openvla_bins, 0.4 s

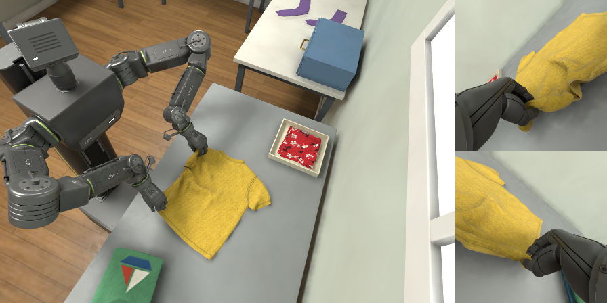R -250 191 963, -8 55 83, 76 57 -30, 1, tips 14 35 103, 18 48 105, 4 48 105, -10 44 102, -24 45 92. L -128 5 1096, -7 55 83, -90 -39 18, 3, tips 14 -35 102, 17 -50 104, 4 -51 104, -11 -47 102, -23 -48 92. Base. Camera 1797, 10 -53 -84

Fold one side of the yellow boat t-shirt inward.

108 128 125 130 119 115 1 128 128 128 128 128 128 128 128 128 128 127 128 128 128 128 129 117 133 127 133 137 0 128 128 128 128 128 128 128 128 128 128 128 128 128 128 128 128 128 128
